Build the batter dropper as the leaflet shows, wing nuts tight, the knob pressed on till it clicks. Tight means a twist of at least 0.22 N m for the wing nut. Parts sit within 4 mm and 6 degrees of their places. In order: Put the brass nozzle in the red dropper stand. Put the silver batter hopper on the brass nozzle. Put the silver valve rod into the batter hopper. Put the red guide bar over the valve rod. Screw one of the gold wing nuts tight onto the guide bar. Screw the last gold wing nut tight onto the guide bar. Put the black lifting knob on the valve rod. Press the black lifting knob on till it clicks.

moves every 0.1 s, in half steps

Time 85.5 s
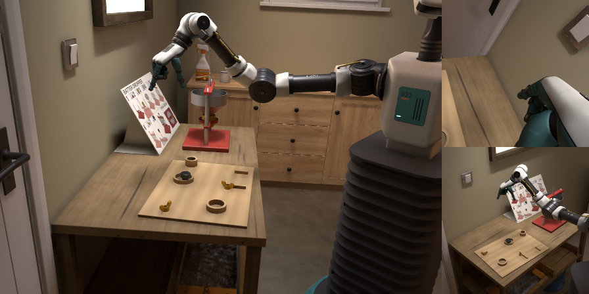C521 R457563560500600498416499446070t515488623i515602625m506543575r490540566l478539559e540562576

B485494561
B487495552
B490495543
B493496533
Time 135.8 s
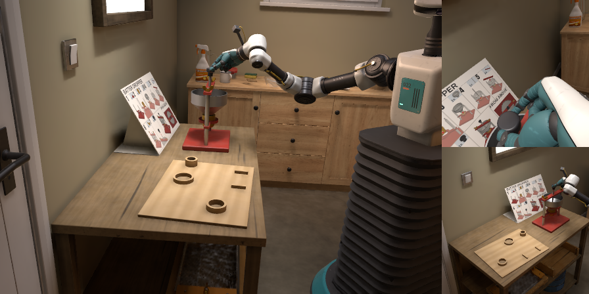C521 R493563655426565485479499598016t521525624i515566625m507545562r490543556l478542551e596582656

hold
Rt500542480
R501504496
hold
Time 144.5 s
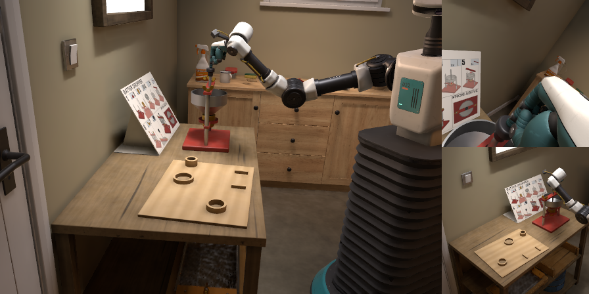C521 R493560654469593522462467586000t521544580i517547624m506544575r490540566l478538560e576578620

R501522499
R499526499i499503501
R499532499i499503501
R497536500
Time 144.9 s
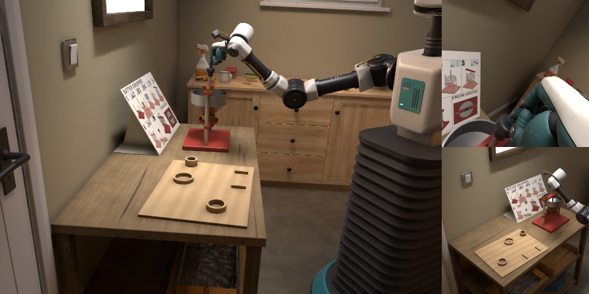C521 R493560654468592523462466586000t521544580i517550625m506544575r490540566l478538560e577578621

R497540500i499500500
R496544502498500493500i500499500
R496548502i500498499
R497552503
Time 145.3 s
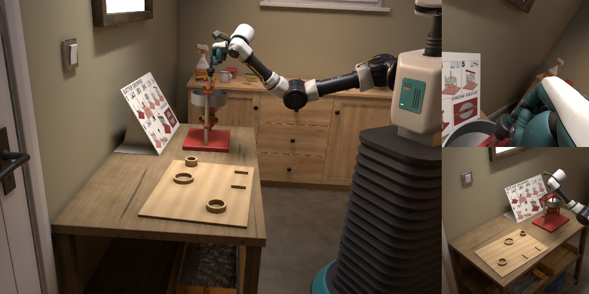C521 R493560653467591524463464586000t521544580i517551626m506544575r490540566l478538560e577579621

R497502503499500499500
Ri501495499
hold
Ri500501500
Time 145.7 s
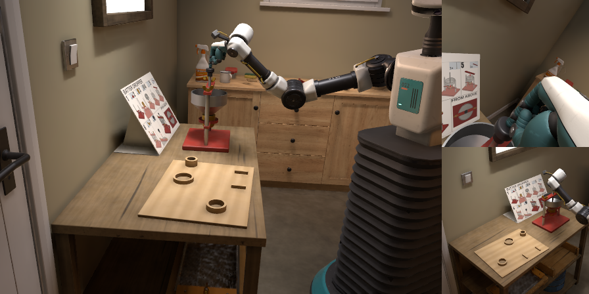C521 R492560654467591523463465586000t521544580i518546624m506544575r490540566l478538560e577579621

Ri499500500
R503504497
Ri499501501
R503496500i500498499
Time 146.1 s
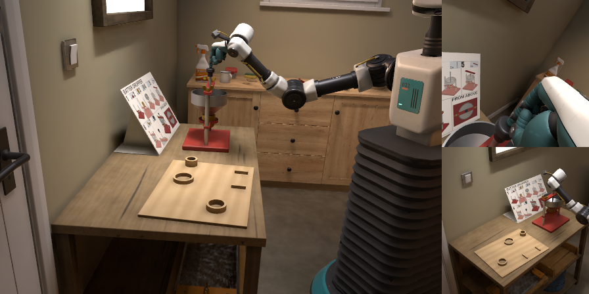C521 R493560654468592523463465586000t521544580i517547624m506544575r490540566l478538560e577579621

R504486498498500496500i500499500
R511468499498500496500
R523452502498500496500
R537444506500500497500i500502501
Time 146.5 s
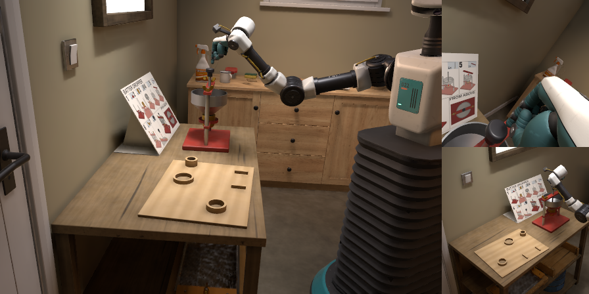C521 R495554654470593522462467586000t521544580i517546624m506544575r490540566l478538560e575575620

R547440510500500497500
R550442510
R549448511
R539460508
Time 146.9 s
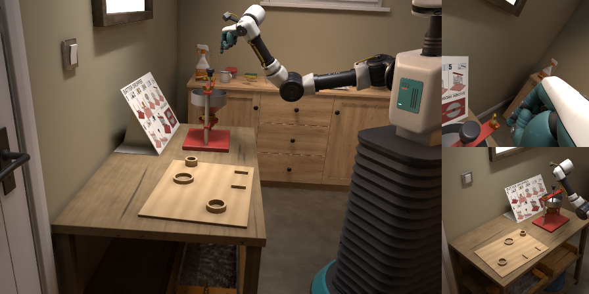C521 R505543657471593522461468586000t521544580i518547624m506544575r490540566l478538560e574571622

R529470504
R516482501
hold
hold
hold
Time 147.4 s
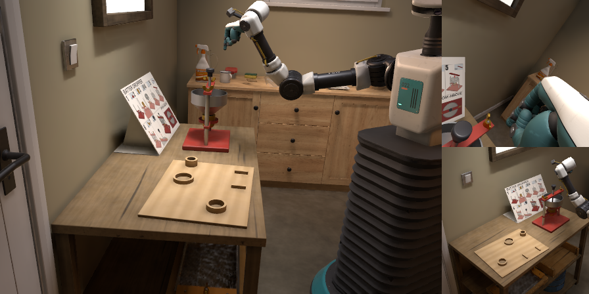C521 R507541657471593522461468586000t521544580i518547624m506544575r490540566l478538560e574570623

Rt500500504i499506502m500500501
Rt499497520i498522505m499502515r500499508l500500502
Rt496478539i499536504m498516536r499505532l501497518
Rt495455538i502543500m498547546r497536553l498516542
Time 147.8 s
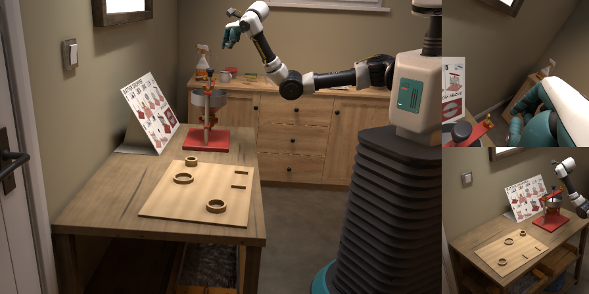C521 R507541657471593522461468586015t519534612i516576629m505551603r490540589l479535572e574570623

Rt496451521i504537495m499557532r494562545l492549544
Rt498464504i504523495m500540512r498553522l492564522
Rt499483498i503511497m500522501r502533501l497545501
Rr502514498l500522493
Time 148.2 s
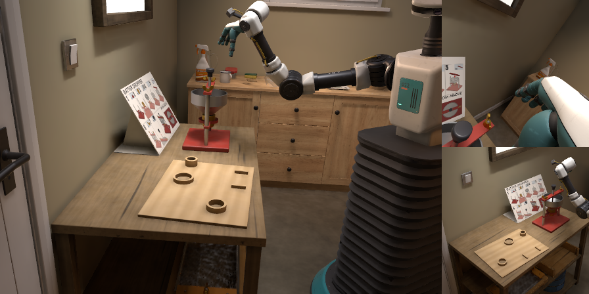C521 R507541657471593522461468586096t515489624i520603625m504602625r487599623l471596606e574570623

Rl501509496
Rm500501500
hold
hold
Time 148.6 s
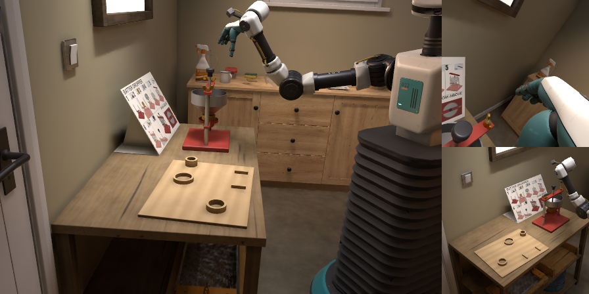C521 R507541657471593522461468586096t515488623i521606624m504606626r487607622l472603603e574570623

hold
hold
hold
hold
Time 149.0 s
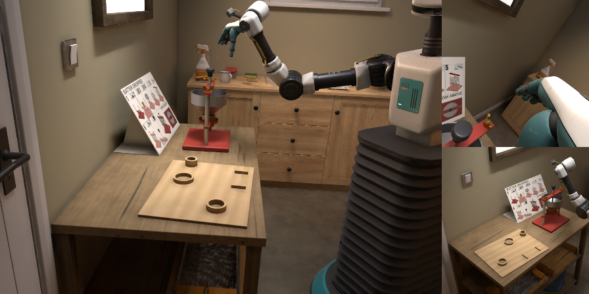C521 R507541657471593522461468586096t515488623i521606624m504606626r487607622l472603603e574570623

done
